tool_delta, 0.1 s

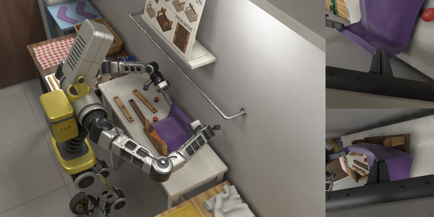R 167 1357 1222, -21 69 69, 47 69 -55, 2. L 58 1355 1420, 48 69 -54, -21 69 69, 2. Base. Camera 1485, 1 70 71, 100 -1 0

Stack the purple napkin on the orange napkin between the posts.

R488499499499491509498 L512501500500509491498 B500500500
